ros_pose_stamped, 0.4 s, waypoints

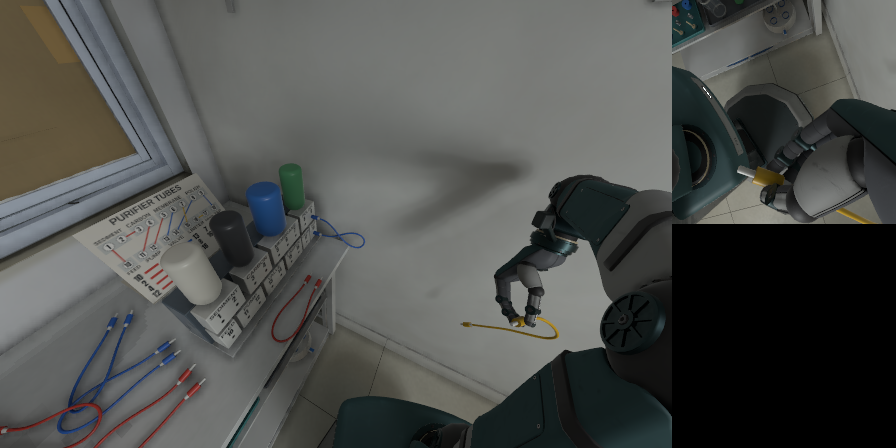R 282 -107 991, -89 -1 -45, 42 35 -84, 8, tips 14 34 124, 21 58 125, 4 57 125. Base. Camera 22 190 1397, 73 15 -66, 20 -98 0
pose: {position: {x: 0.2818, y: -0.1069, z: 0.9907}, orientation: {x: -0.484, y: -0.702, z: 0.302, w: 0.427}}
gripper: {position: 0.0080}
thumb: {thumb_x: 0.0144, thumb_y: 0.0344, thumb_z: 0.1240}
index: {index_x: 0.0210, index_y: 0.0579, index_z: 0.1254}
middle: {middle_x: 0.0035, middle_y: 0.0570, middle_z: 0.1252}
base: {forward: 0.0000, left: 0.0000, turn_left: 0.000}

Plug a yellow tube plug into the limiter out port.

pose: {position: {x: 0.2822, y: -0.1089, z: 0.9907}, orientation: {x: -0.485, y: -0.701, z: 0.302, w: 0.426}}
gripper: {position: 0.0000}
thumb: {thumb_x: 0.0168, thumb_y: 0.0500, thumb_z: 0.1190}
index: {index_x: 0.0203, index_y: 0.0470, index_z: 0.1214}
middle: {middle_x: 0.0048, middle_y: 0.0521, middle_z: 0.1232}
base: {forward: -0.0003, left: 0.0000, turn_left: 0.026}
